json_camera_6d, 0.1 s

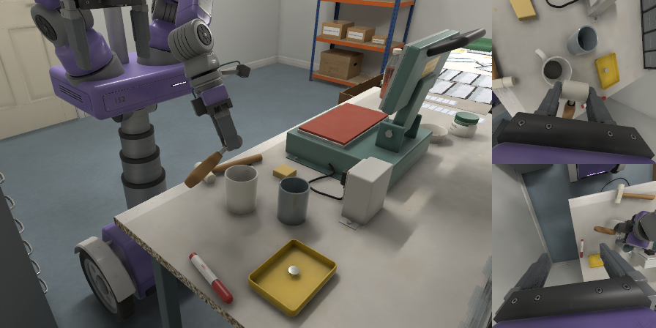R -212 -176 565, -1 86 50, 68 -36 64, 94. L -34 -48 766, 35 90 26, 26 17 -95, 47. Camera 534, 1 -86 -50
{"right": {"position": [-0.212, -0.176, 0.565], "rotation": [-0.736, -0.350, 0.580, 0.677, -0.364, 0.639], "gripper": 0.094}, "left": {"position": [-0.034, -0.048, 0.766], "rotation": [0.902, -0.395, 0.176, 0.260, 0.170, -0.951], "gripper": 0.047}}

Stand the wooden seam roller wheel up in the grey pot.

{"right": {"position": [-0.212, -0.176, 0.565], "rotation": [-0.736, -0.350, 0.580, 0.677, -0.364, 0.639], "gripper": 0.094}, "left": {"position": [0.000, -0.061, 0.753], "rotation": [0.879, -0.475, 0.045, 0.149, 0.183, -0.972], "gripper": 0.038}}
